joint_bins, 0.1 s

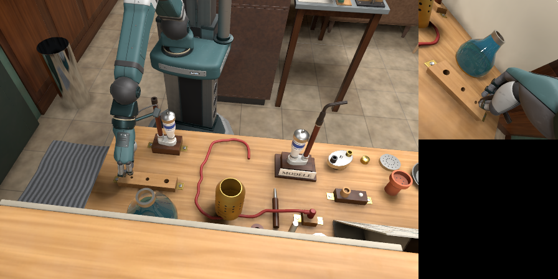R joints -5 30 95 17 -8, 684 64 70, 2 -9 -100, 98 20 0, 7, tips 15 35 124, 21 57 126, 4 57 124. Torso joints 478. Base. Camera 1124 426 832, -62 -16 -77, -26 97 1

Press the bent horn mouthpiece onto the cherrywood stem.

128 128 128 128 128 0 128 128 128 128 128 128 128 128 128 128 128 128 128
